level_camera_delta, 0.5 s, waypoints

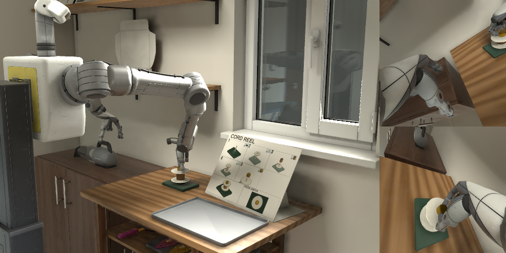R -46 588 1997, -2 100 1, -15 -1 99, 12, tips 17 31 121, 18 72 123, 7 47 75, -11 44 67. L -387 455 2084, -1 100 0, -61 0 -79, 104, tips 9 11 133, 26 -112 135, 7 -113 135, -11 -43 71. Base. Camera 673, 0 19 98, 100 1 0

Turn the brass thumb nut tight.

R501499500498627500488t500506499i501492498m500500494r500502494 L499501501500500500499t500500500i500500501m500501499r500500500 B500500500
